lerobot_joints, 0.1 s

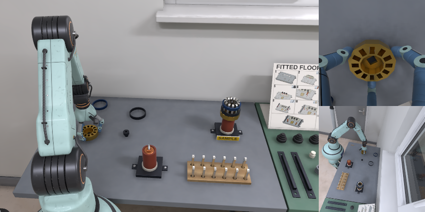R joints -11 34 115 -2 26 -95, 434 86 883, 0 0 -100, -29 96 0, 76, tips 0 -45 146, 40 23 146, -40 23 146. Torso joints 314. Base. Camera -472 -295 1755, 78 5 -62, 6 -100 -1
{"j1.pos": -10.8, "j2.pos": 34.4, "j3.pos": 114.8, "j4.pos": -1.8, "j5.pos": 26.1, "j6.pos": -94.6, "grip.pos": 53, "thumb_x.pos": 0.0, "thumb_y.pos": -45.3, "thumb_z.pos": 146.2, "index_x.pos": 39.9, "index_y.pos": 22.8, "index_z.pos": 146.3, "middle_x.pos": -40.0, "middle_y.pos": 22.8, "middle_z.pos": 146.2, "t1.pos": 313.7, "forward.pos": 0.0, "left.pos": 0.0, "turn_left.pos": 0.0}

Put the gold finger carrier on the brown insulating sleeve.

{"j1.pos": -9.0, "j2.pos": 30.1, "j3.pos": 117.6, "j4.pos": -1.4, "j5.pos": 27.7, "j6.pos": -94.6, "grip.pos": 43, "thumb_x.pos": 0.0, "thumb_y.pos": -24.8, "thumb_z.pos": 141.2, "index_x.pos": 13.4, "index_y.pos": 7.8, "index_z.pos": 138.3, "middle_x.pos": -13.5, "middle_y.pos": 7.3, "middle_z.pos": 138.2, "t1.pos": 313.9, "forward.pos": -0.1, "left.pos": -0.1, "turn_left.pos": 0.0}
